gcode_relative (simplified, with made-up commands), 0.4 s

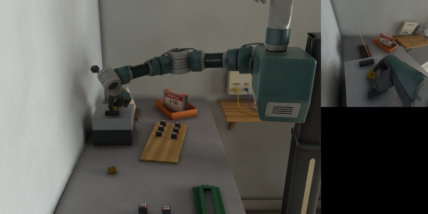R 665 -174 145, 35 -23 -91, -53 -85 1, 11, tips 13 29 124, 15 65 125, 7 45 63, -10 43 56, -22 42 51. Base. Camera 274 1168 690, 13 -92 -37, -99 -14 -1

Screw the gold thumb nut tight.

G91 G1 X-1.1 Y2.2 Z0.6 A-0.2 B-0.1 C0.0 S0.0
